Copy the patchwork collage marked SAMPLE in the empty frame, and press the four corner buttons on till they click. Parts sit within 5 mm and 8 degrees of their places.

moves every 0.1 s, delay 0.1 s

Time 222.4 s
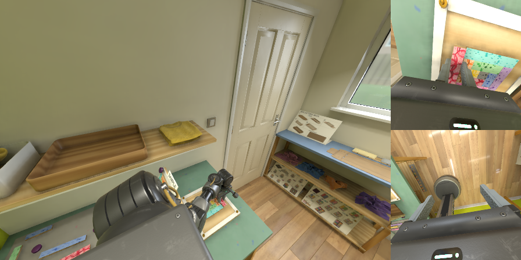C528 R623599215500600500549500413110e622520155 L543701385499600500413500450025e496640325 E561528

L499501499
L499500499
hold
hold
L500500500500500500510
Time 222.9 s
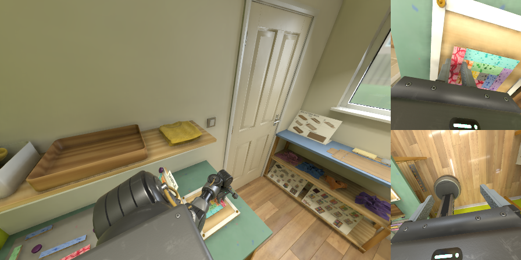C528 R623599216500600500549500413110e622520155 L542702384500600500413500450025e496640324 E561528

L500500500500500500506
hold
hold
hold
hold
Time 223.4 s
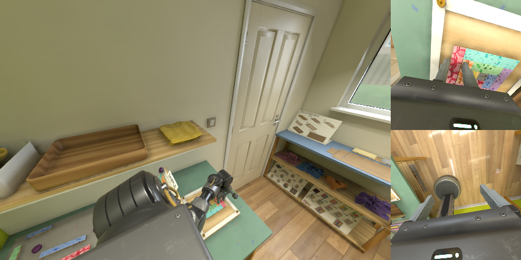C528 R623599216500600500549500413110e622520155 L542702384500600500413500450031e496640324 E561528

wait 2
L499492497
L498485492
L497482477500497500500
L495485462500494500504
L493491448500491500500
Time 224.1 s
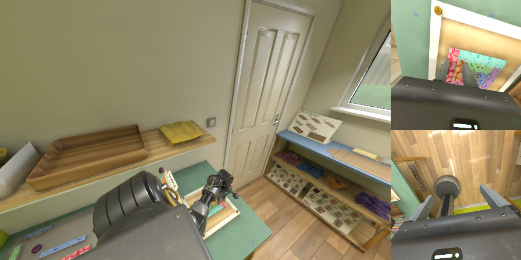C528 R623599215500600500549500413110e622520155 L542697378500600500415500448031e496642319 E561528

L490496442500490500500
L487500439499489500500
L484501439499488500500
L481501441500487500500
L478501442500488501500
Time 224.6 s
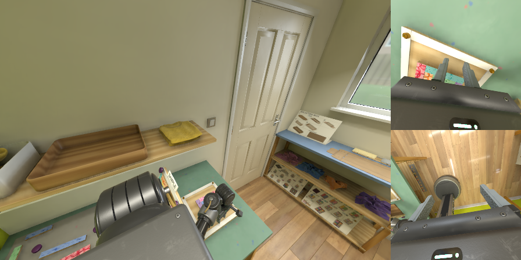C528 R623599216500600500549500413110e622520155 L535695350500600500425501433035e489650294 E561528

L475501443499488500500
L473501444499488500500
L471501446499488500500
L470500450500489500500
L472500457500492500500e454491472
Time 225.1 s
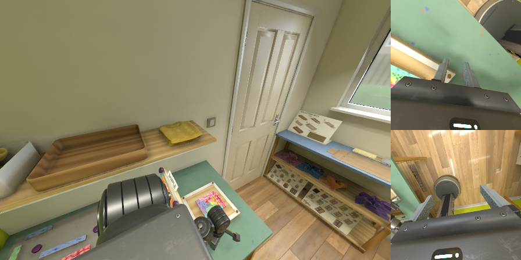C528 R623599216500600500549500413110e622521156 L522695323500600500441500419035e471650271 E561528

L476500465500495500500e457490482
L482501475499497500500e470492488
L488501484
L494501492
hold
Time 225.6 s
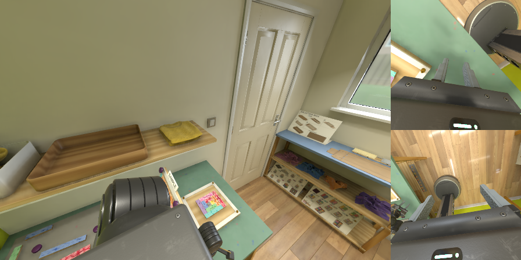C528 R623598216500600500549500413110e622520155 L513695309500600501447501415035e454646261 E561528

L500500499
hold
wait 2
Le495501507
hold
hold
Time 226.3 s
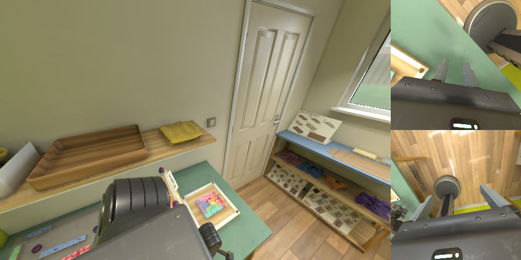C528 R623598216500600500549500413110e622520155 L513695309500600500447500415035e452645261 E561528

hold
B498500503
B490500514
B477499530
R497499500 B465499547
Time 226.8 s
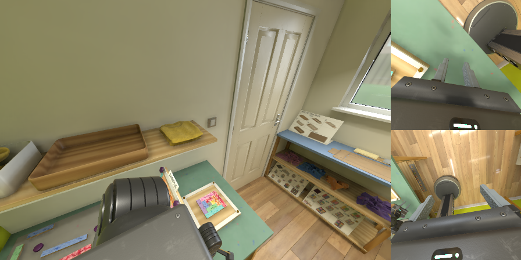C528 R622599215500600500549500413110e621520155 L512695309500600500447500415035e450645262 E561528

R493497500 B455498560
R494497500 L495499500 B448497570
B444496576
R500500500 B444496574
B448497567
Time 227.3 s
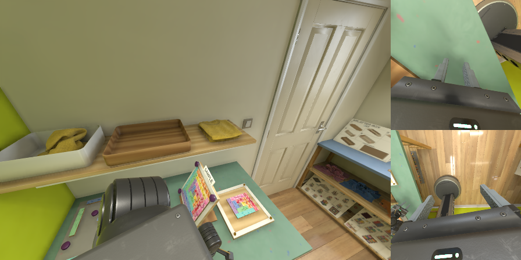C528 R623598216500600500549500413110e622520155 L513695309500600500447500415035e452645262 E561528

B455497558
B465498546
R503501499 B477499529
B490499511
R505502499 L504501500
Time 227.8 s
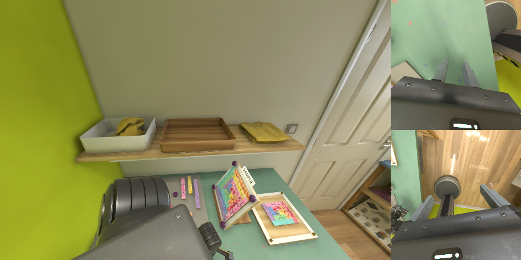C528 R623598216500600500549500413110e623520156 L513695309501600500447501415035e453645262 E561528

hold
R502501500
hold
hold
hold
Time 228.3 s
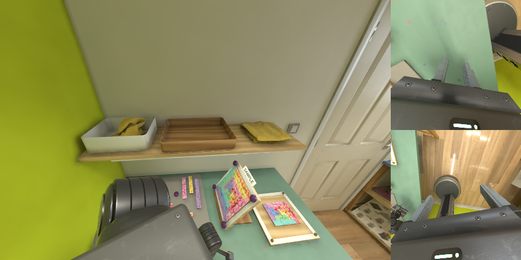C528 R623599216500600500549500413110e621520155 L512695309500600500447500415035e451646262 E561528

hold
hold
hold
hold
L498500506500499500500 B500500500
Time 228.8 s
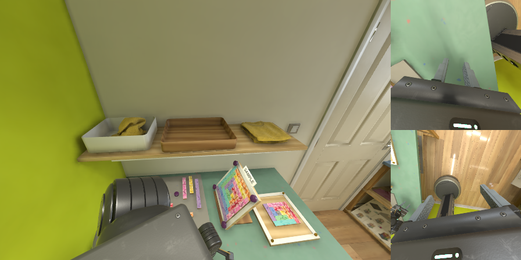C528 R623599216500600500549500413110e621520155 L512695309500600500447500415035e451645262 E561528

L496499515500497500500
L495499528500490500500
L493500538500482500500
L492500544500475500500
L491500546500472500500
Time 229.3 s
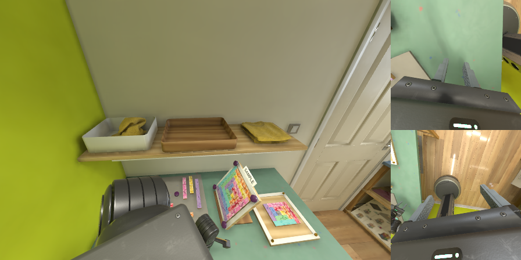C528 R623598216500600500549500413110e622520156 L511695319500600500458500409035e457647263 E561528

L490499547501471500500
L489499548502470499500
L488499547504471498500
L488500547505471497500
L487500546504471498500
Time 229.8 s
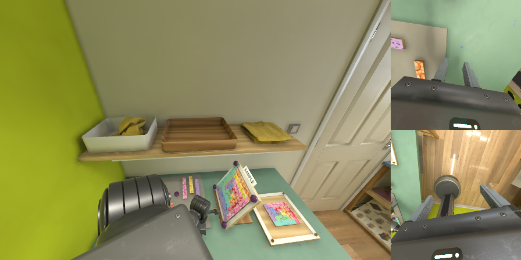C528 R623598216500600500549500413110e622520155 L507695339501600501501501400035e466650274 E561528

L486500546503471498500
L485499546502471499500
L485499545501471499500
L486499545500471499500
L486500544499471499500
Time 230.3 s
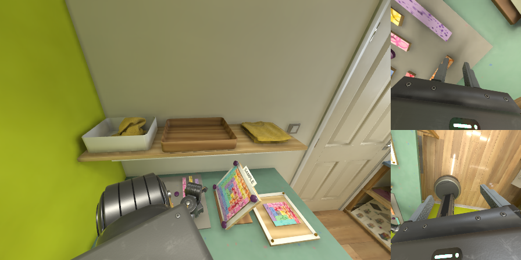C528 R623598216500600500549500413110e622520155 L499695364502600507553505416035e471651288 E561528

L487500545499471500500
L488499545498471500500
L490499545497472500500
L492499545496471499500
L494500545496471499500
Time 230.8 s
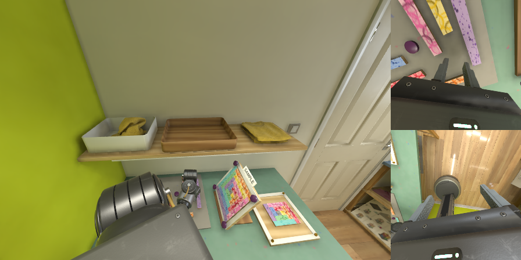C528 R623598216500600500549500413110e622520155 L493695387500600504587502452035e474648310 E561528

L496499546497471499500
L498499546499472500500
L499499546500473500500
L500502541500481500500
L500504535501489500500
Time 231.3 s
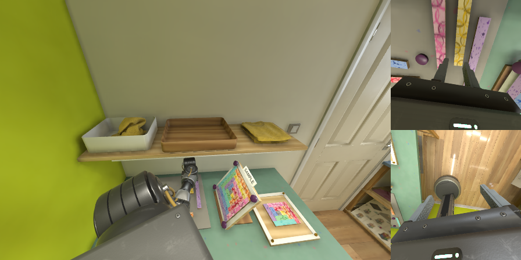C528 R623598216500600500549500413110e622520155 L491695409500600500600500499035e482638334 E561528

L500506525501495500500
L500507514
L500505506
hold
hold
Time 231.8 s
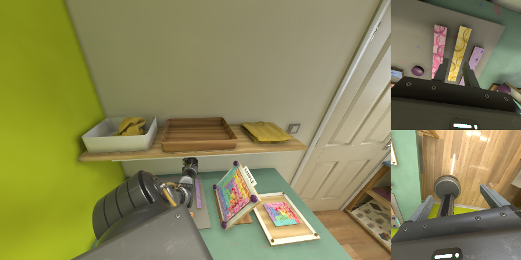C528 R623598216500600500549500413110e622520155 L491698421500600500599500510035e486630345 E561528

hold
hold
hold
hold
L502504498
L504508497
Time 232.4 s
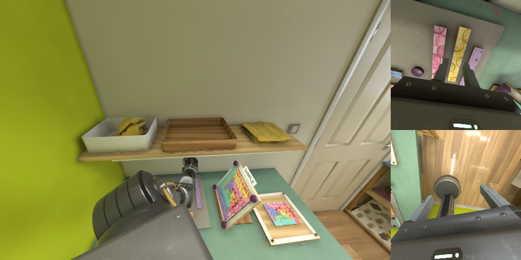C528 R623598216500600500549500413110e622520155 L491698421500600500600499510035e486630345 E561528

L504512497
L502513500
L500513500
L499510500
L499506500
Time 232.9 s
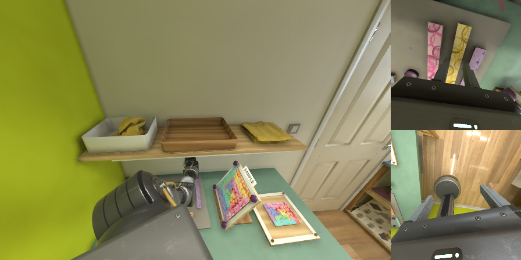C528 R623598216500600500549500413110e622520155 L492704420500600500600500510035e487629346 E561528

hold
hold
hold
L500500499500501500486
hold
L500500500
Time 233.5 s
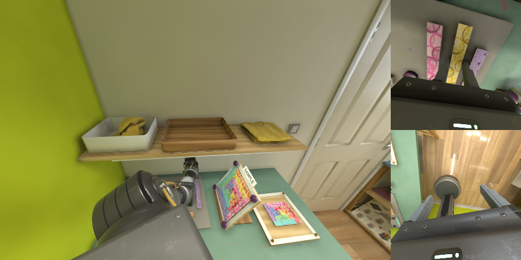C528 R623598216500600500549500413110e622520155 L492705420501600500600499509026e487629346 E561528

L500500500500500500492
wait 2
L500494499500500500504
L499486497
L498478487500502501500
L496475474500507501500
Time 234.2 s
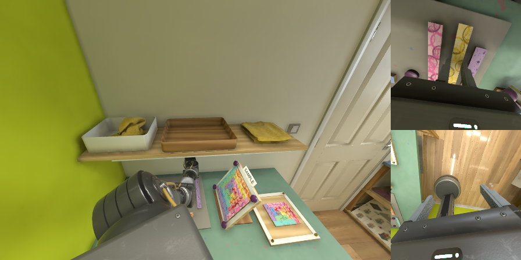C528 R623598215500600500549500413110e622520155 L492703419500600501600499509025e487630344 E561528

L495482455500516500500
L493491442500524500500
L494498434502528501500
L498500434504529501500
L506501434504530501500
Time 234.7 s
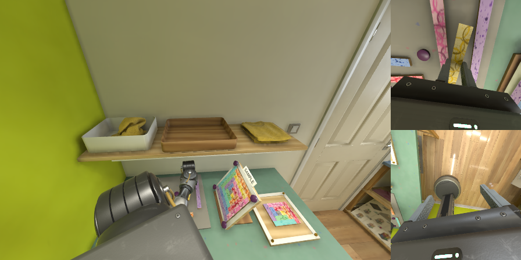C528 R623598216500600500549500413110e622520155 L490695398500600503598501480025e477645321 E561528

L512501434503530501500
L519501436502530501500
L523501436501530500500
L527501438500530500500
L528501439499530501500
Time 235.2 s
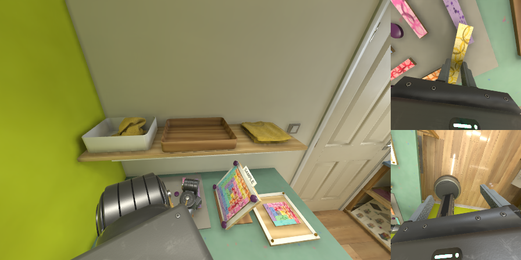C528 R623598216500600500549500413110e622520156 L496695366501600508576504435025e468651290 E561528

L528501438498530501500
L526501437497530501500
L524501435497530501500e478494473
L521500435497530501500e474493480
L517500437497528501500e475493485
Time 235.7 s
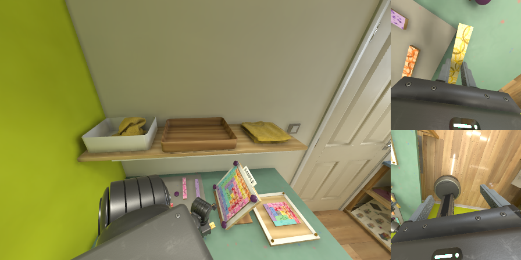C528 R623598216500600500549500413110e622520155 L509695335502600505535504406025e458649273 E561528

L514500441498525501500e478493490
L511501450498518501500e481495496
L509501459498511501500e486496500
L506501472
L504501481499501501500
